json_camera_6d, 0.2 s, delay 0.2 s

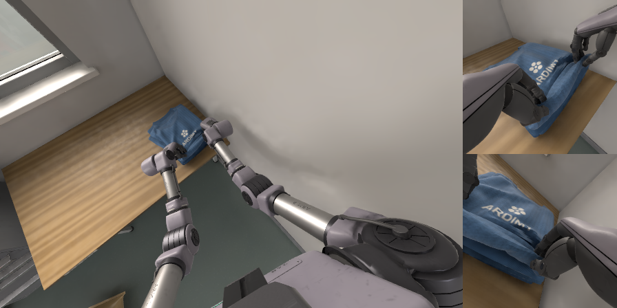R -137 -123 890, -8 26 96, -71 -70 12, 8, tips 17 33 124, 21 55 126, 5 56 127, -12 56 122, -30 58 110. L -255 -5 839, 42 24 88, 30 88 -38, 8, tips 16 -33 124, 21 -55 126, 5 -56 126, -12 -57 123, -31 -59 111. Base. Camera 877, 0 -36 -93
{"right": {"position": [-0.137, -0.123, 0.890], "rotation": [-0.703, 0.670, -0.238, -0.706, -0.697, 0.124], "gripper": 0.008, "thumb": [0.017, 0.033, 0.124], "index": [0.021, 0.055, 0.126], "middle": [0.005, 0.056, 0.127], "ring": [-0.012, 0.056, 0.122], "little": [-0.030, 0.058, 0.110]}, "left": {"position": [-0.255, -0.005, 0.839], "rotation": [0.858, -0.419, -0.297, 0.296, 0.876, -0.381], "gripper": 0.008, "thumb": [0.016, -0.033, 0.124], "index": [0.021, -0.055, 0.126], "middle": [0.005, -0.056, 0.126], "ring": [-0.012, -0.057, 0.123], "little": [-0.031, -0.059, 0.111]}, "base": [0.000, 0.000, 0.000]}

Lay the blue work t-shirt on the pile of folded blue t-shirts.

{"right": {"position": [-0.126, -0.114, 0.886], "rotation": [-0.705, 0.668, -0.239, -0.709, -0.660, 0.246], "gripper": 0.046, "thumb": [0.015, 0.018, 0.124], "index": [0.023, 0.081, 0.123], "middle": [0.005, 0.075, 0.125], "ring": [-0.013, 0.075, 0.121], "little": [-0.034, 0.075, 0.110]}, "left": {"position": [-0.246, 0.006, 0.831], "rotation": [0.818, -0.471, -0.329, 0.281, 0.827, -0.486], "gripper": 0.044, "thumb": [0.015, -0.018, 0.125], "index": [0.023, -0.075, 0.125], "middle": [0.005, -0.076, 0.125], "ring": [-0.014, -0.076, 0.121], "little": [-0.034, -0.075, 0.109]}, "base": [0.000, 0.000, 0.000]}
